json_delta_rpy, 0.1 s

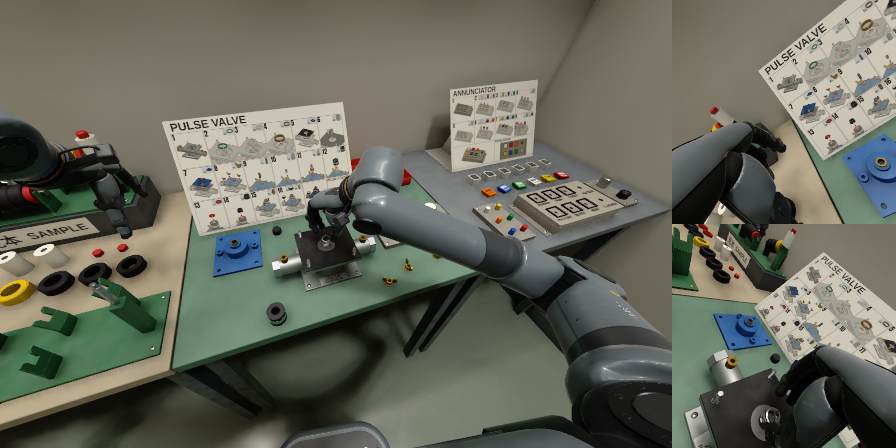R 514 -40 128, 0 3 -100, 76 64 2, 31, tips 17 23 123, 26 70 124, 6 71 124, -13 41 66. L 521 328 233, 1 -1 -100, -97 -26 0, 71, tips 17 13 122, 29 -105 124, 6 -46 86, -13 -42 86. Base. Head -8 45. Camera 131 -11 536, 70 -10 -71, -14 -99 0

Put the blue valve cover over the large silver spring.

{"left": {"middle": {"middle_x": 0.0, "middle_y": 0.9, "middle_z": -1.0}}}
